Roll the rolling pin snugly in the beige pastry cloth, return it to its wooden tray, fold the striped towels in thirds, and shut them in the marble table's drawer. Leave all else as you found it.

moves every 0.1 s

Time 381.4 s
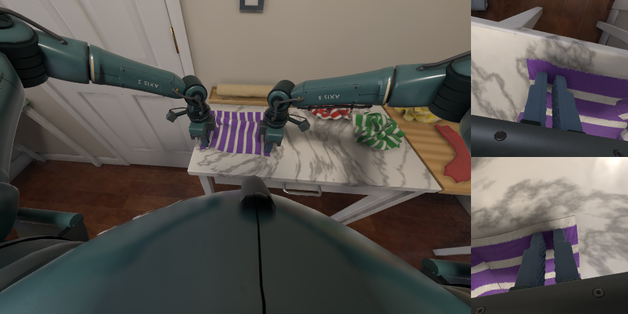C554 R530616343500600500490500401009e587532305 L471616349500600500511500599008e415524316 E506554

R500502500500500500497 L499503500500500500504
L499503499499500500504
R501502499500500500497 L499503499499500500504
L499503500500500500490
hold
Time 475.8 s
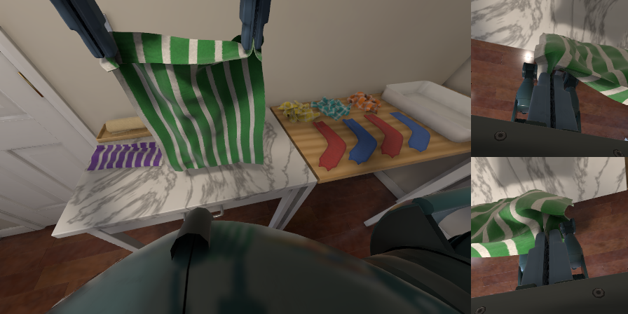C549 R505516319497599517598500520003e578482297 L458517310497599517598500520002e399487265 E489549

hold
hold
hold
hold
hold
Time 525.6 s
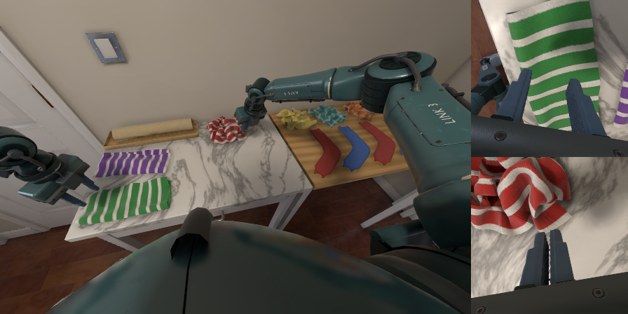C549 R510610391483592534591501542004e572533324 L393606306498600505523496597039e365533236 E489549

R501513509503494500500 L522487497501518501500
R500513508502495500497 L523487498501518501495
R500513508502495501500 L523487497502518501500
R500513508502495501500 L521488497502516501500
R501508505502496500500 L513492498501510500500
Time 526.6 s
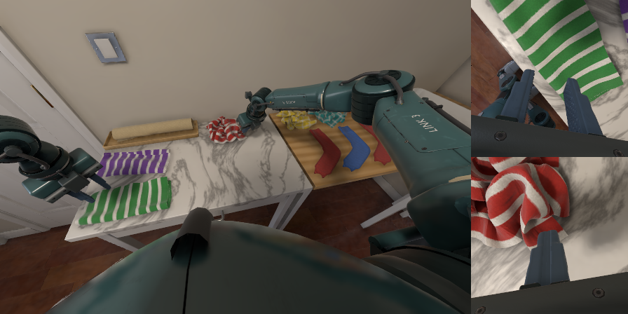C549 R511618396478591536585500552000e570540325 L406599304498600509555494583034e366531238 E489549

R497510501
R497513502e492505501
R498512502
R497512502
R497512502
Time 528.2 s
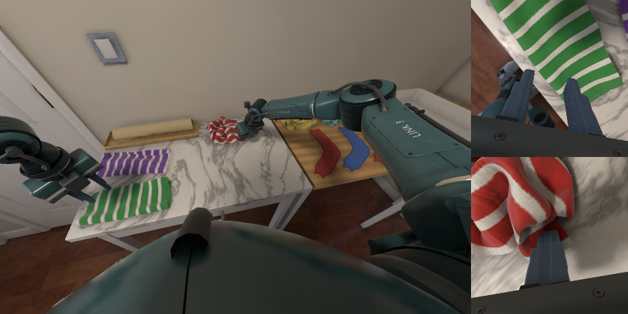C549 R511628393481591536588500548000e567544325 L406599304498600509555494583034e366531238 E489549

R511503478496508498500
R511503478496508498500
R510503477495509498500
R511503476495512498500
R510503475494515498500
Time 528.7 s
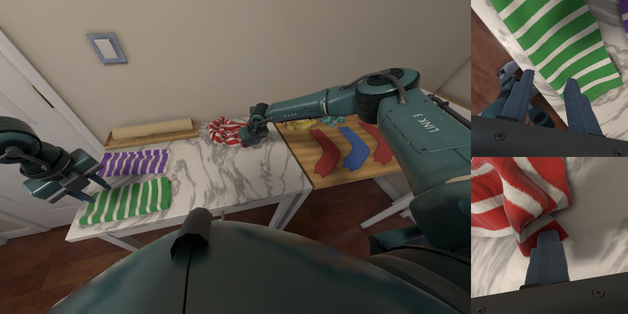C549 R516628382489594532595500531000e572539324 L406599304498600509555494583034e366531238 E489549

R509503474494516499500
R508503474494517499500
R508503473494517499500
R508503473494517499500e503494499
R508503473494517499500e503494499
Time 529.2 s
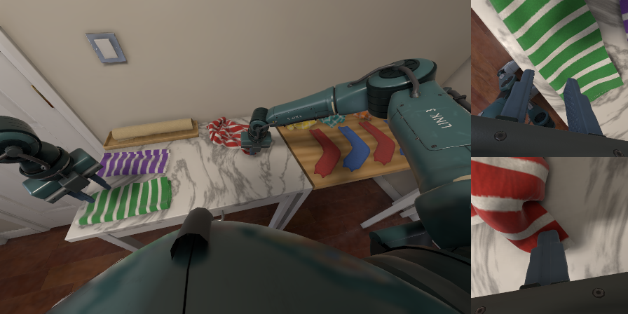C549 R519628369498597525600501501000e575535324 L406599304498600509555494583034e366531238 E489549

R508503473494517499500e503495499
R508503472495517499500
R507503474495516499500
R505503483496510499500
hold
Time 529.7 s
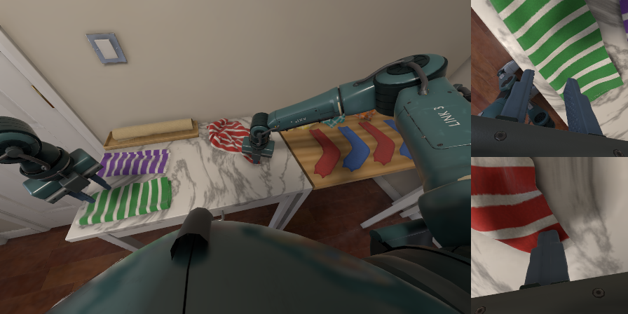C549 R522628358504598518597500477000e577533323 L406599304498600509555494583034e366531238 E489549

L500500501
hold
hold
R499502491500501500500
R496502483500502500500e504505499
R495502479e504508499
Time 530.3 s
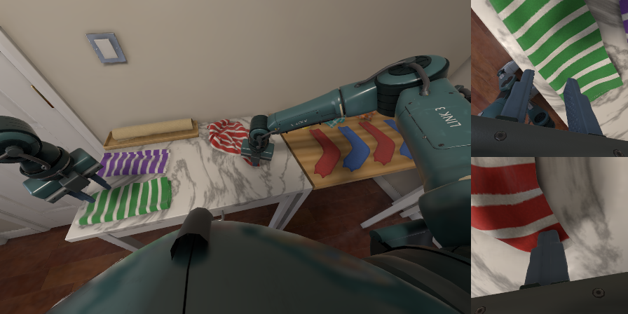C549 R520628354504598518597500476000e578534323 L406599304498600509555494583034e366531238 E489549

R494502479499502499500e501506500
R494502479499502499500
R494502479500502500500
R494502479500502500500
R494502479
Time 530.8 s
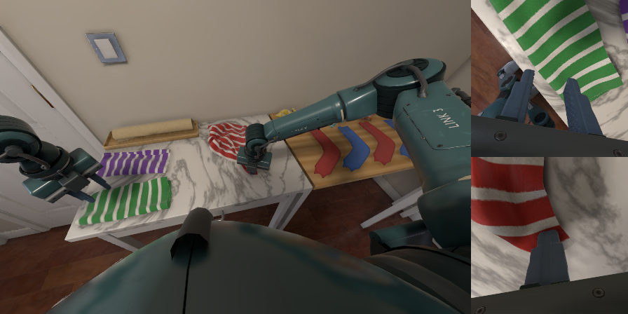C549 R517628344505598517596500472000e577535323 L406599304498600509555494583034e366531238 E489549

R489502480499502500500
R485502481
R482502482499502500500
R482502482
R481502481500501500500
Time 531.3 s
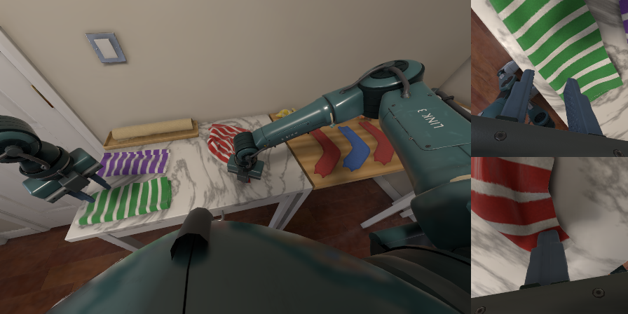C549 R509628335505598517595500470000e571536325 L406599304498600509555494583034e366531238 E489549

R481502481500501500500
R482502482500502499500
R482502482
R482502482500502500500
R481502482
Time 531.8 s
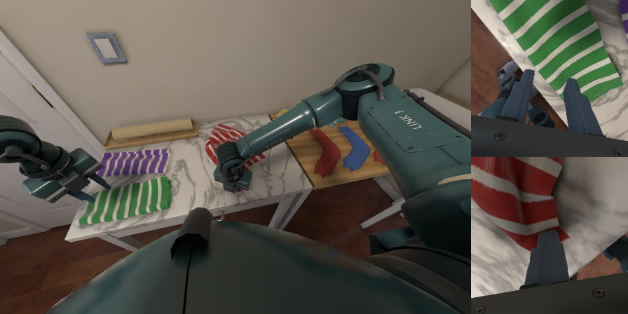C549 R499628325506598517594500466000e561538326 L406599304498600509555494583034e366531238 E489549

R481502482500501500500
R483500483499501500500
R489493489499501500500
R496485496500501500500
R500480500
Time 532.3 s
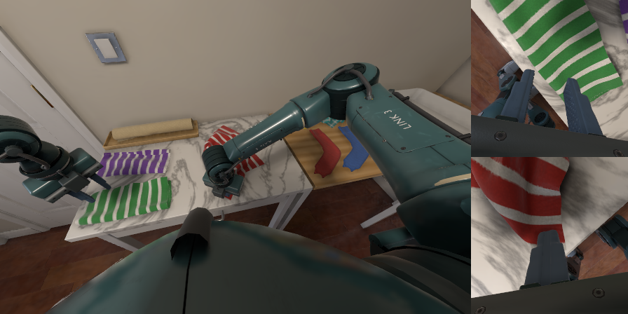C549 R493624320507598516594500465000e555538326 L406599304498600509555494583034e366531238 E489549

R501480502500500500507
R506481510500502501500e512486499
R512482519500505503509e522485498
R516483524500506504500
R516483524500506504511
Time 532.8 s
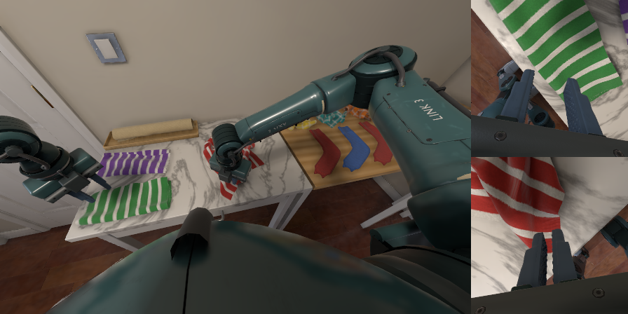C549 R498614328503599516591504459012e563531326 L406599304498600509555494583034e366531238 E489549

R515483524500506504500
R514482525501506503504
R515482525501506503500
R515483524500506503504
R515483524500506504500
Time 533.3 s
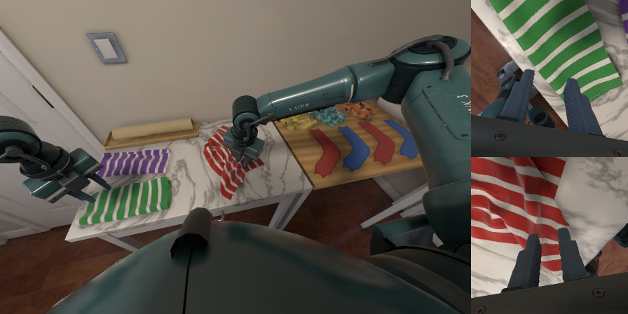C549 R506605340499599516586509449020e576527323 L406599304498600509555494583034e366531238 E489549

R514484523501505504500
R509490514
R503497505500501500500
R500500501
hold
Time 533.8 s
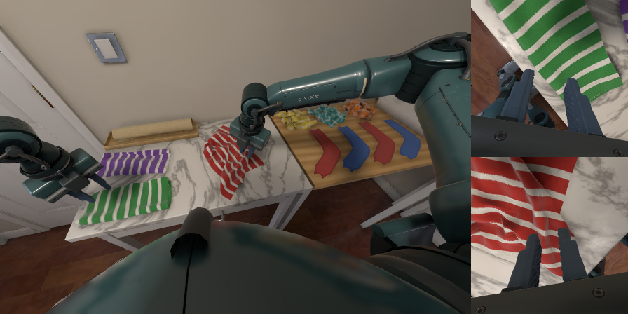C549 R509601345497599517583512446020e581526321 L406599304498600509555494583034e366531238 E489549

R500500500500499500500 L503500500
R502502502500495500500 L516502503499500500500
R504504504499490499503 L530505506
R506506506498487498500 L537506508498499500500
R506506506498486498500 L538506507e512492537
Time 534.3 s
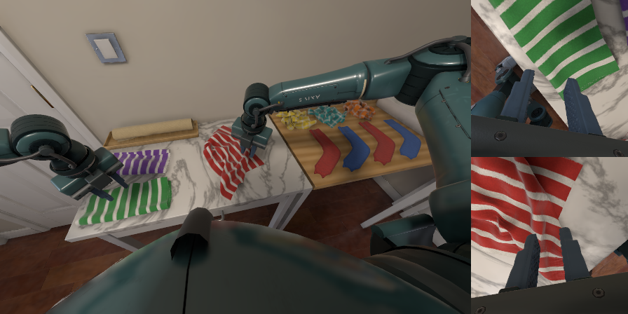C549 R511603347497599515591509459023e582527320 L418601307498600507555496584034e368529248 E489549

R505505505498487498500 L538506507499499499500e515492537
R505505505499487498504 L538506507499499499500e516495536
R505505506499487498500 L537506507498499499500e519496536
R505505506498487499500 L537506507
R506505506498487499500 L538506507499499499500
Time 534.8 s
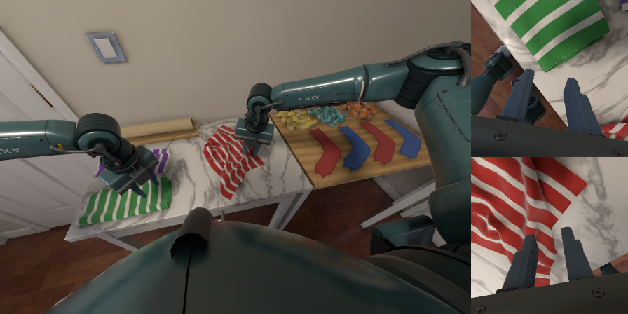C549 R514605350497599511598505482027e583529320 L438604311498600504553497585034e378526267 E489549

R506505506499487498503 L538505507498499499500
R505505506499487498500e500499500 L537506507
R505506505498487498500 L538506508499500499500
R505505506498487499500 L538506507499499499500
R506505506499487498504 L538506507498499499500
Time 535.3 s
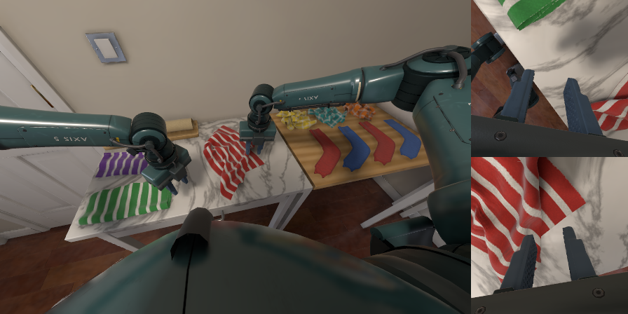C549 R517608353498600507600502503030e583530320 L456607314499600502552499585034e392528284 E489549

R506505506499487498500 L537506507
R505506505499487498500 L535507507499499500500
R503508504498488499500 L533509506
R503509503498489500500 L532511505500499499500e530506517
R503511503499489500500 L531512505500499499500
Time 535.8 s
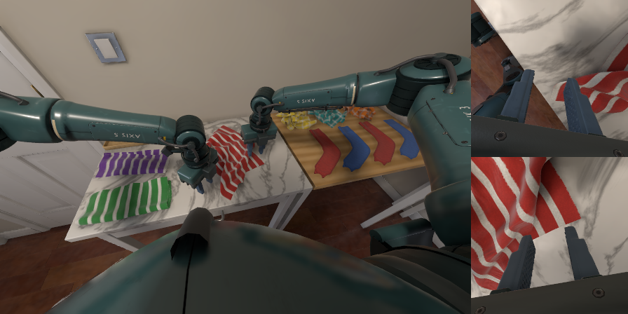C549 R519613355499600504596500528034e583533321 L476612318500600500550500586034e408531295 E489549

R503511503499489499500 L530512505500499500500
R502511502499489499500 L529513505500498500500
R502511502498490500500 L529513505
R502511502498490500500 L529513504
R502510502499490499500 L527512504500499500500
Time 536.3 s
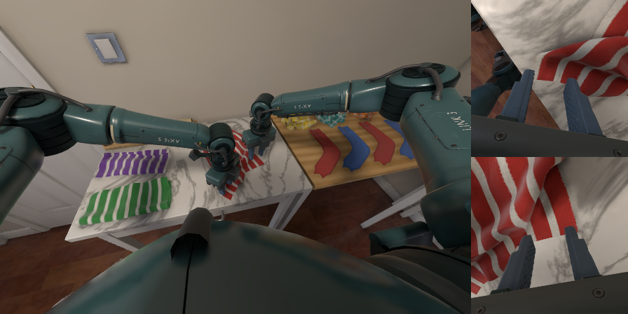C549 R521619357500600501589500546034e582536321 L492619320499600500549501587034e423537301 E489549

R502507501 L517508502
R501502501500498500500 L506502501
hold
hold
hold
hold
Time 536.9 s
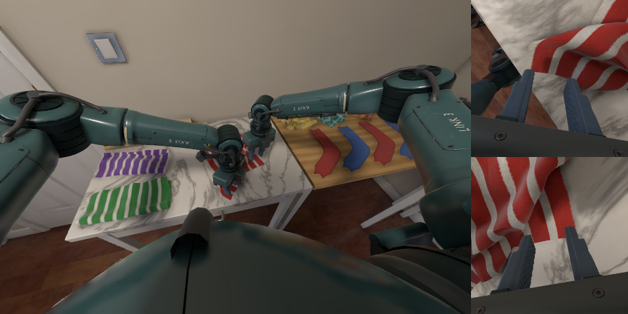C549 R521620357500600501587500549034e581537322 L494620321499600500548501588034e427539302 E489549

hold
R501500500
hold
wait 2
R500506499 L499507500500499500500
R501513497 L497514499500497500500
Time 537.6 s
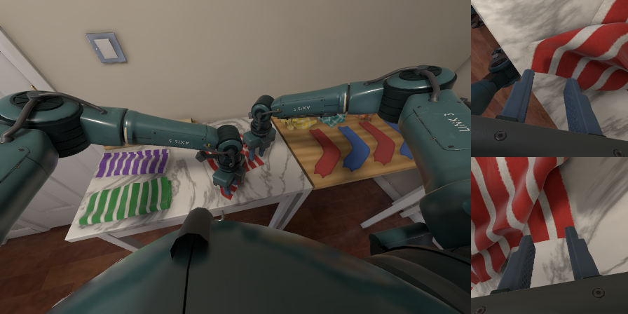C549 R521620357500600501587500549034e581537322 L494620321499600500548500588034e427539302 E489549

R501517496 L497517498500496500500
R501516497 L497515499500496499500
R501511498 L498511499
R500508499 L499508500
R500506500 L500506501
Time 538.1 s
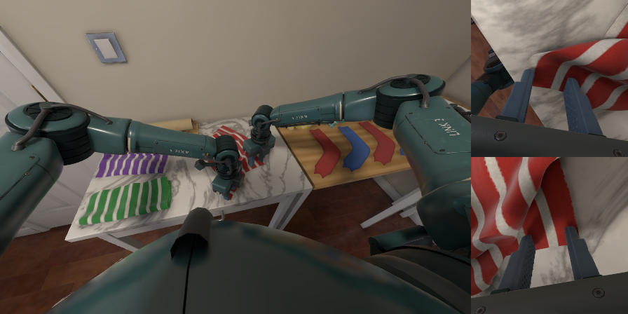C549 R522627355500600501587500549034e581541322 L493628320500600500543500590034e426543302 E489549

R500505500 L500505500
R500503500 L500503500
hold
hold
hold
R500501500500500500495 L500502499500500500495
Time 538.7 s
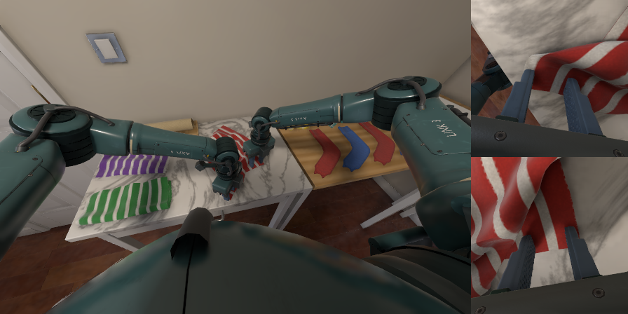C549 R522629356500600501587500549034e581542322 L493629321500600500543500590034e427544302 E489549

hold
hold
hold
R500501500499500500497 L500502500500500500497
hold
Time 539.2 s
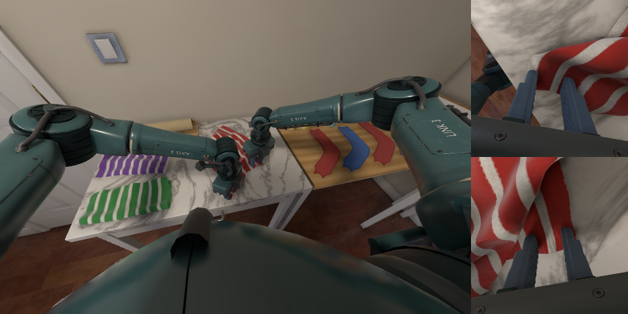C549 R522629356500600500587500549027e581542322 L493629321500600500543500590027e427544302 E489549

hold
hold
R500501500500500500496 L500502500500500500495
hold
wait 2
R500501500500500500496 L500502500500500500497
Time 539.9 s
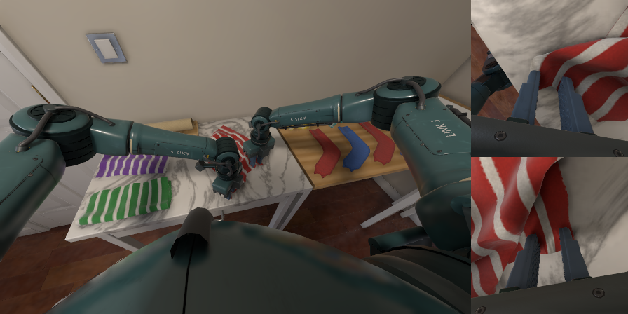C549 R522629356500600500587500549023e581542322 L493629321500600500543500590022e427544302 E489549

hold
hold
hold
R500501500500500500496 L500502500500500500495
hold
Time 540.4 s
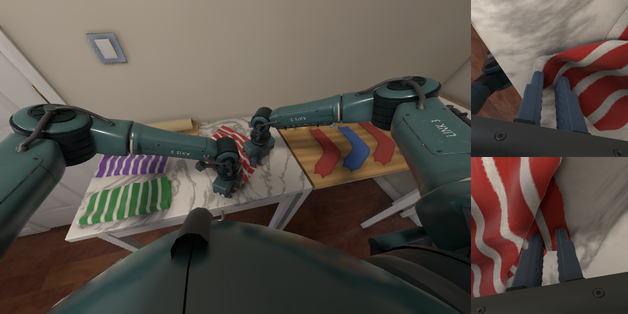C549 R522629356500600501587499549015e581542322 L493629321500600500543500590015e427544302 E489549

hold
hold
R500501500500500500496 L500502500500500500497
hold
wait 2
R500501501500500500496 L500502499499500500496
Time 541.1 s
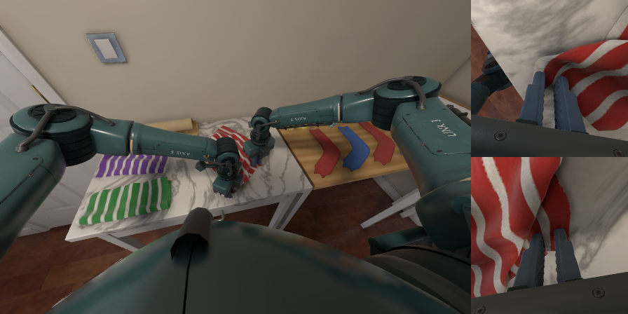C549 R522629356500600501587499549011e581542322 L493629321500600500543500590008e427544302 E489549

R500501500500500500504
R500501500499500500504 L500502500500500500497
R500502500499500500504
R500503500500500500504
R500501500500500500504
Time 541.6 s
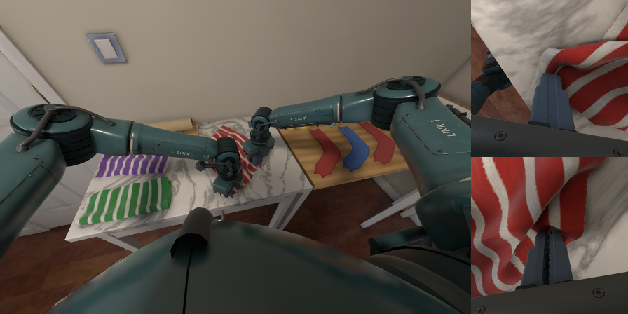C549 R522628356500600501587499549002e580542322 L493629321500600500543500590000e427544302 E489549

R500501500500500500504
hold
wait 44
L499502499500500500508
hold
hold
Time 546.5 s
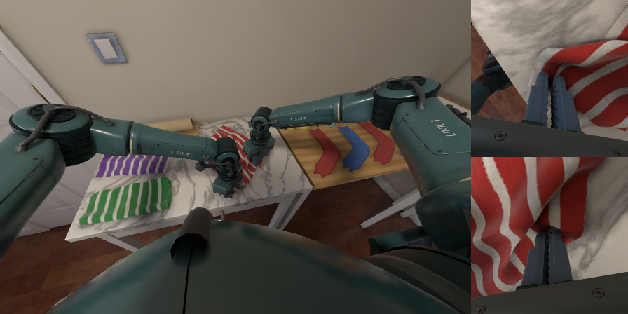C549 R522628356501600501587499549002e580542322 L493629320500600501543499590006e427544302 E489549

hold
L500501500499500500508
hold
hold
hold
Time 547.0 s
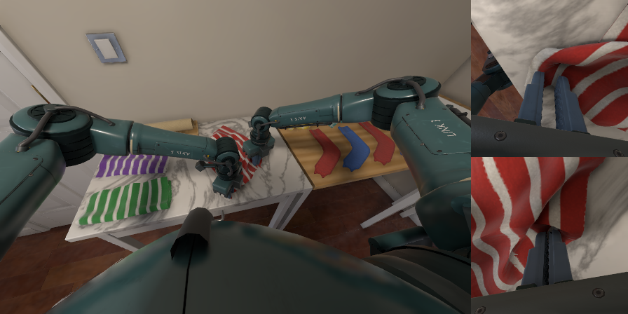C549 R522628356501600501587499549002e580542322 L493629321500600500543500590014e427544302 E489549

L500501500500500500507
hold
hold
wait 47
L500501500500500500507
hold
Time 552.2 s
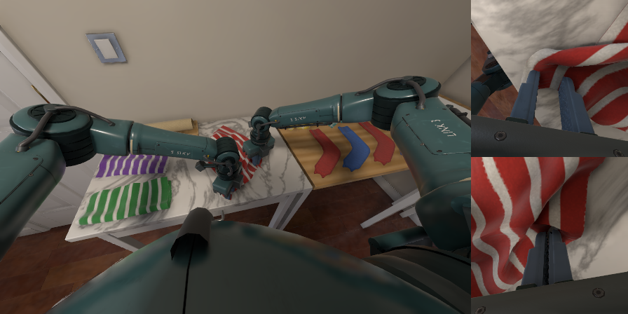C549 R522628356501600501587499549002e580542322 L493629321500600500543500590023e427544302 E489549

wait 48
L499501500500500500507
hold
hold
L500501500
hold
hold
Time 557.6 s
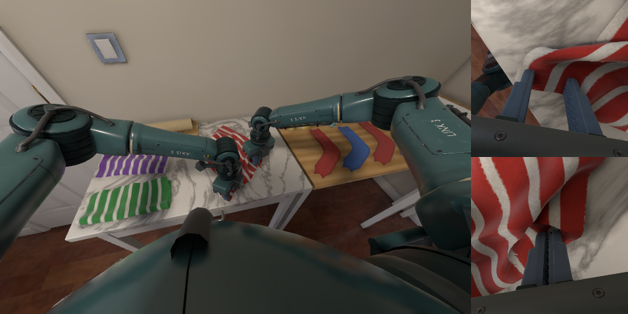C549 R522628356501600501587499549002e580542322 L493629321500600500543500590034e427544302 E489549

L500498500
L500496500500500500503
L498496500
L496498501
L496499501
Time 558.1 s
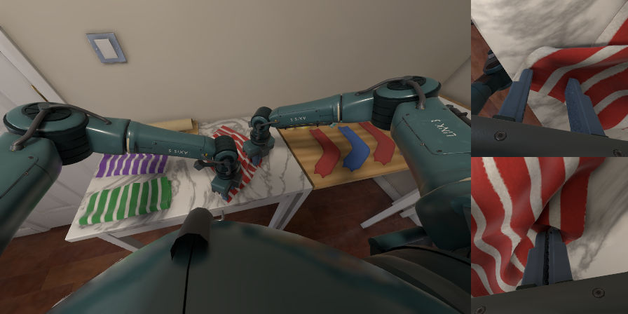C549 R522628356501600501587499549002e580542322 L492628320500600500543500590037e426543302 E489549

L496500501
L497502501
L499504501
L500504500
L500504500
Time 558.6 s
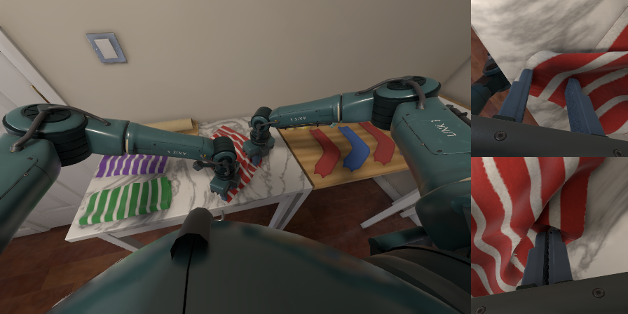C549 R522628356501600501587499549002e580542322 L491629321500600500543500590037e425544302 E489549

L500503500
hold
hold
L500502500500500500497
L500502500500500500497
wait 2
L500502500500500500495
